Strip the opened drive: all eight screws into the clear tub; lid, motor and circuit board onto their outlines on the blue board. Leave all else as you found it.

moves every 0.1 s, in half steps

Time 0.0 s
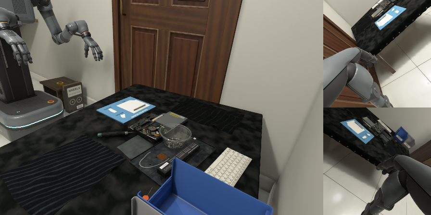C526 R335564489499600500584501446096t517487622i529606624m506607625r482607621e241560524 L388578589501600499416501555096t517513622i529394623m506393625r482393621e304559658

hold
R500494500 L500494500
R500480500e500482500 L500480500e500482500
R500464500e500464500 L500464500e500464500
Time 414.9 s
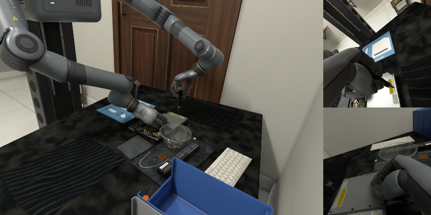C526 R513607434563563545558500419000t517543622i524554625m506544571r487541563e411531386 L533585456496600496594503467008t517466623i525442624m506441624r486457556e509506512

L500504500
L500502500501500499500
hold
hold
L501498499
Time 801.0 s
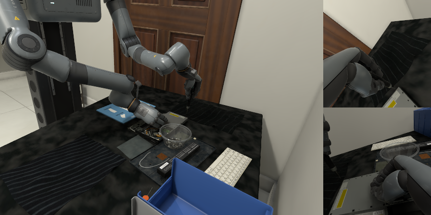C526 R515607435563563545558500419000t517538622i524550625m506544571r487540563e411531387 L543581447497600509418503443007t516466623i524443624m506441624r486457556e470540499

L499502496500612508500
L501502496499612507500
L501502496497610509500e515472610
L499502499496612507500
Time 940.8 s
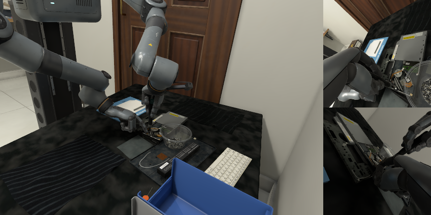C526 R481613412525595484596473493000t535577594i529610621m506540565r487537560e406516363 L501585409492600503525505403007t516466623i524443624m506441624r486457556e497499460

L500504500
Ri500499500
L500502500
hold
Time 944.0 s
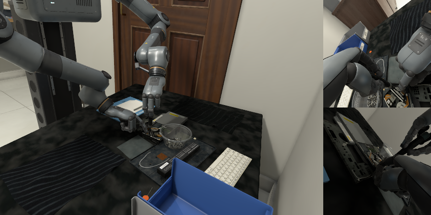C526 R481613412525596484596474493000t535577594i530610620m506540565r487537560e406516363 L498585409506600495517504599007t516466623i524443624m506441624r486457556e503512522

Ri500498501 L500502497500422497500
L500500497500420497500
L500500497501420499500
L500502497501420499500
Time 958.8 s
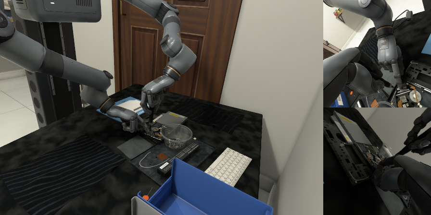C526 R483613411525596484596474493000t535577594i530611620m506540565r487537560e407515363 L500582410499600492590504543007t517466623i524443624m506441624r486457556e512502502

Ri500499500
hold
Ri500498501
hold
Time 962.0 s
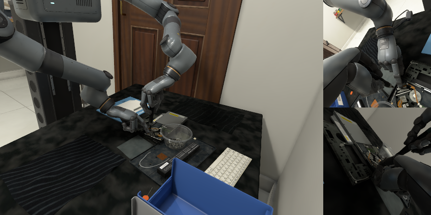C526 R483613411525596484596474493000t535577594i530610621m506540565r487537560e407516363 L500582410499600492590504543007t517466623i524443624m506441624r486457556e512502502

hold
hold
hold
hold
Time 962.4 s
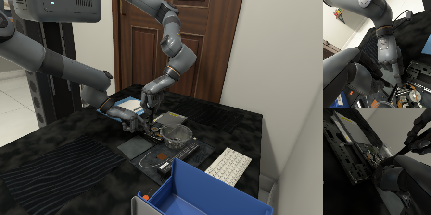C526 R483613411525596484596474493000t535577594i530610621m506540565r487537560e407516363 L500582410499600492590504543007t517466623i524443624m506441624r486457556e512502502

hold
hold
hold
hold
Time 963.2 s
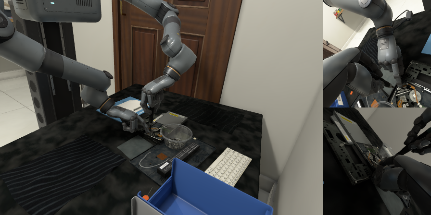C526 R483613411525596484596474493000t535577594i529610620m506540565r487537560e407516363 L500582410499600492590504543007t517466623i524443624m506441624r486457556e512502502

Ri500498501 Lt504464482m500520488
hold
hold
hold
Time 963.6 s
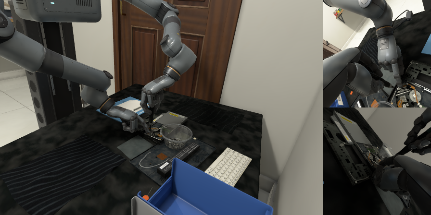C526 R483613411525596484596474493000t535577594i529609621m506540565r487537560e407516363 L500582410499600492590504543007t516466623i524443624m506441624r486457556e512502502

Ri500499501
hold
hold
hold
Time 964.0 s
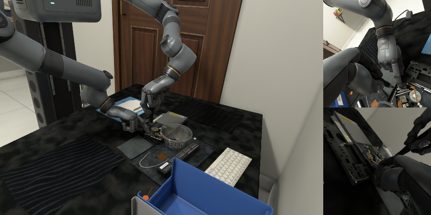C526 R483613411525596484596474493000t535577594i529610621m506540565r487537560e407516363 L500582410499600492590504543007t516466623i524443624m506441624r486457556e512502502

Ri500499500
hold
hold
hold
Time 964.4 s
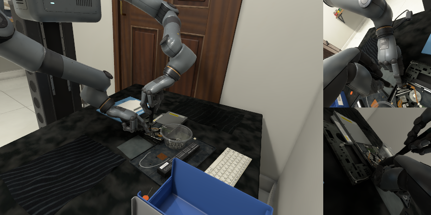C526 R483613411525596484596474493000t535577594i530610621m506540565r487537560e407516363 L500582410499600492590504543007t516466623i524443624m506441624r486457556e512502502

hold
hold
hold
hold
R500502500
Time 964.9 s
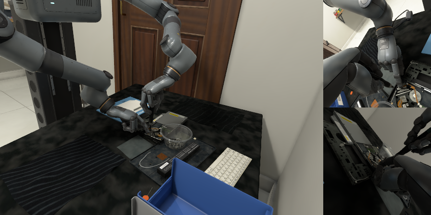C526 R483613411525596484596474493000t535577594i530610621m506540565r487537560e407516363 L500582410499600492590504543007t516466623i524443624m506441624r486457556e512502502

hold
R499504501
Ri500499500
hold
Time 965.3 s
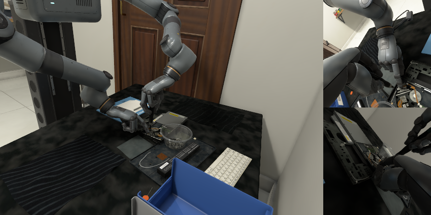C526 R482613412525595484596474493000t535577594i530611620m506540565r487537560e407516363 L500582410499600492590504543007t516466623i524443624m506441624r486457556e512502502

hold
hold
Ri500498501
hold
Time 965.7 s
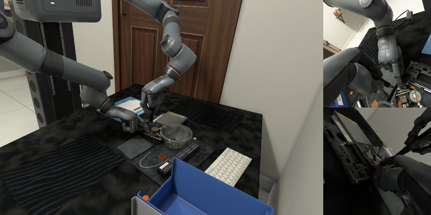C526 R482613412525596484596474492000t535577594i530611620m506540565r487537560e407516363 L500582410499600492590504543007t516466623i524443624m506441624r486457556e512502502

hold
hold
Ri500497501 Lt506464481
hold
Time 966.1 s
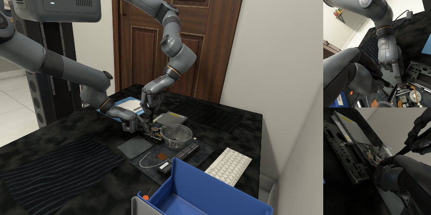C526 R482613412525595484596473492000t535577594i530610620m506540565r487537560e407516363 L500582410499600492590504543007t516466623i524443624m506441624r486457556e512502502

Ri500497502
hold
hold
R499502499i500498501
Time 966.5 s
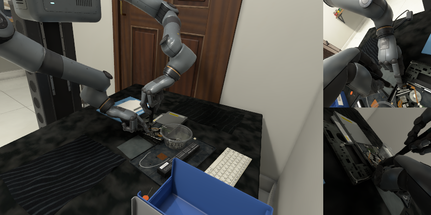C526 R482613412525595484596473493000t535577594i530610621m506540565r487537560e407516363 L500582410499600492590504543007t516466623i524443624m506441624r486457556e512502502

Ri500497501
hold
hold
Ri500498500
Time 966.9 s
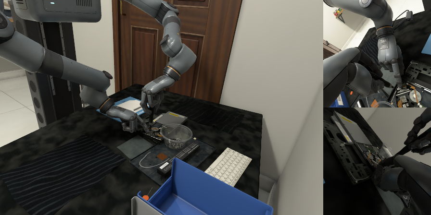C526 R482613411525595484596473493000t535577594i530610621m506540565r487537560e407516363 L500582410499600492590504543007t516466623i524443624m506441624r486457556e512502502

hold
hold
hold
Ri500497501
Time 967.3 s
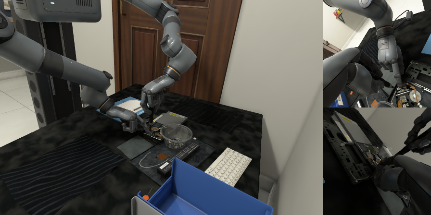C526 R482613411525596484596474493000t535577594i530611620m506540565r487537560e407516363 L500582410499600492590504543007t516466623i524443624m506441624r486457556e512502502

hold
hold
hold
hold
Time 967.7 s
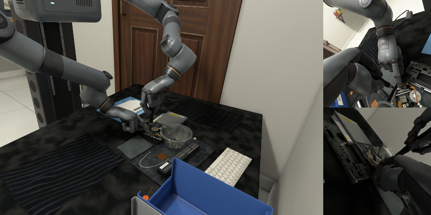C526 R482613411525596484596474493000t535577594i530611620m506540565r487537560e407516363 L500582410499600492590504543007t516466623i524443624m506441624r486457556e512502502

Ri500497502
hold
R499500499i500496502
R497500497i500497501
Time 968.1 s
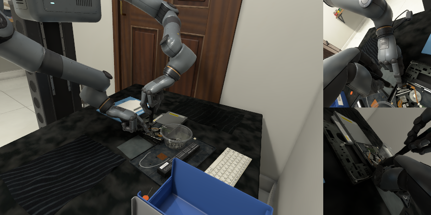C526 R482613411525595484596474493000t535577594i530610621m506540565r487537560e407516363 L500582410499600492590504543007t516466623i524443624m506441624r486457556e512502502

R494502497i500496501
hold
Ri500497501
hold
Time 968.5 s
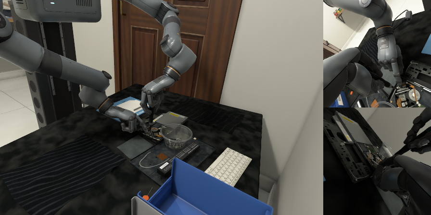C526 R482613411525596484596474493000t535577594i529610621m506540565r487537560e406516363 L500582410499600492590504543007t516466623i524443624m506441624r486457556e512502502

hold
hold
Ri500498500
hold
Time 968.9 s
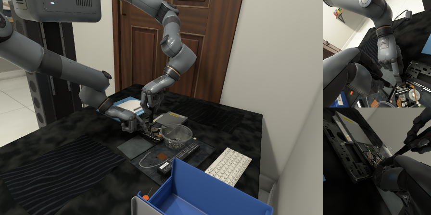C526 R482613411525596484596474493000t535577594i530610620m506540565r487537560e406516363 L500582410499600492590504543007t516466623i524443624m506441624r486457556e512502502

hold
Ri500497501
hold
Ri500496502
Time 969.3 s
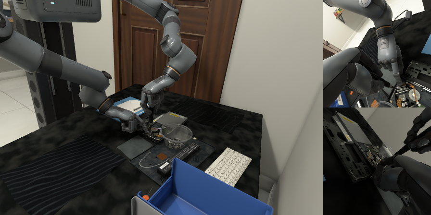C526 R482613411525596484596474493000t535577594i530610620m506540565r487537560e406516363 L500582410499600492590504543007t516466623i524443624m506441624r486457556e512502502

hold
hold
R499500499i500497501
hold
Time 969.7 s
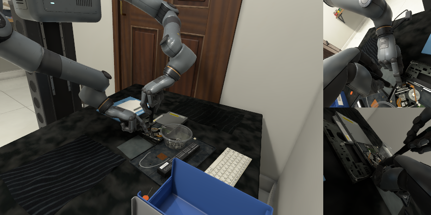C526 R481613411525596484596474493000t535577594i529609621m506540565r487537560e406515363 L500582410499600492590504543007t516466623i524443624m506441624r486457556e512502502

R496500499
Ri500498501
hold
hold
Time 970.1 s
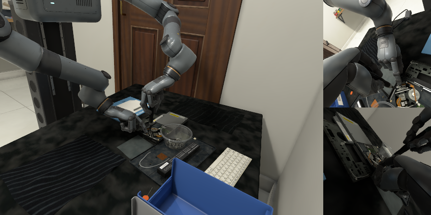C526 R481613411525596484596474493000t535577594i529609621m506540565r487537560e406515363 L500582410499600492590504543007t516466623i524443624m506441624r486457556e512502502

hold
hold
hold
Ri500499500
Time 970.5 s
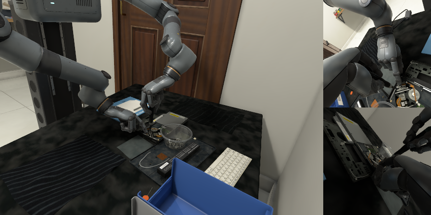C526 R481613411525596484596474493000t535577594i529609621m506540565r487537560e406515363 L500582410499600492590504543007t516466623i524443624m506441624r486457556e512502502

hold
hold
hold
hold
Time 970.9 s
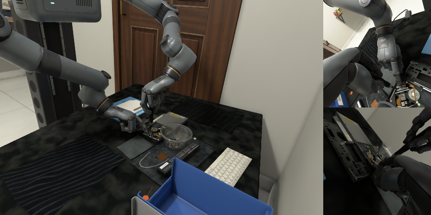C526 R481613411525596484596474493000t535577594i529610621m506540565r487537560e406515363 L500582410499600492590504543007t516466623i524443624m506441624r486457556e512502502

hold
hold
hold
hold
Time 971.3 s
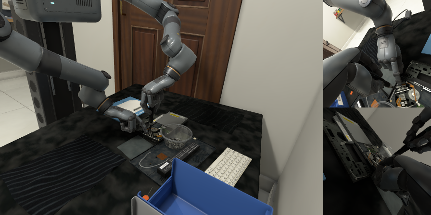C526 R481613411525596484596474493000t535577594i529610621m506540565r487537560e406515363 L500582410499600492590504543007t516466623i524443624m506441624r486457556e512502502

hold
hold
hold
hold
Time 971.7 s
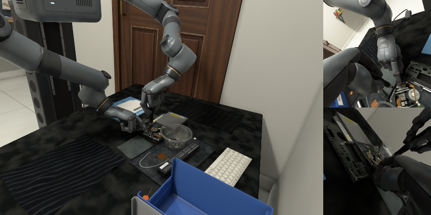C526 R481613411525596484596474493000t535577594i529610621m506540565r487537560e406515363 L500582410499600492590504543007t516466623i524443624m506441624r486457556e512502502

Ri500499501
hold
hold
hold
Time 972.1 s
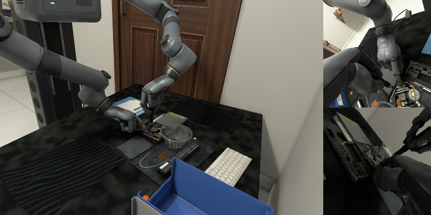C526 R481613411525596484596474493000t535577594i529610621m506540565r487537560e406515363 L500582410499600492590504543007t516466623i524443624m506441624r486457556e512502502

Ri500500499
hold
hold
Ri500499501
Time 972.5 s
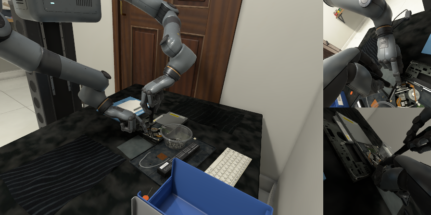C526 R481613411525596484596474493000t535577594i530610620m506540565r487537560e406515363 L500582410499600492590504543007t516466623i524443624m506441624r486457556e512502502

Ri500498501
Ri500499501
hold
hold
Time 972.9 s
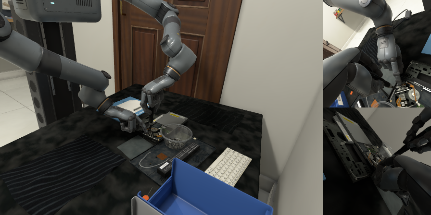C526 R481613411525596484596474493000t535577594i530610621m506540565r487537560e406515363 L500582410499600492590504543007t516466623i524443624m506441624r486457556e512502502

hold
hold
hold
hold
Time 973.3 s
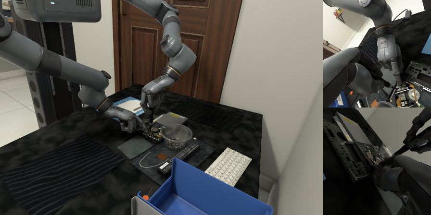C526 R481613411525596484596474493000t535577594i530610621m506540565r487537560e406515363 L500582410499600492590504543007t516466623i524443624m506441624r486457556e512502502

hold
hold
hold
Ri500499500
